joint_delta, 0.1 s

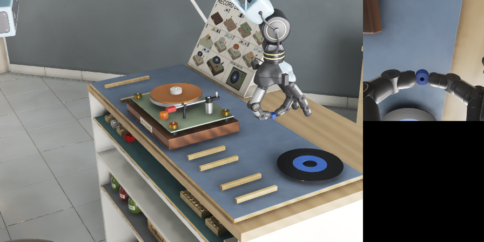R joints 15 73 1 64 -1 42 -27, 878 -204 73, 2 0 -100, 97 23 2, 17, tips 0 -23 157, 30 103 173, 0 17 159, -30 103 173. Torso joints 754. Base. Camera 290 -1661 795, 19 89 -42, 97 -22 -4

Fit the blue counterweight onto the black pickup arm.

R471427463593548484643485t500503499i500496502m500493497r500495503 B500500500
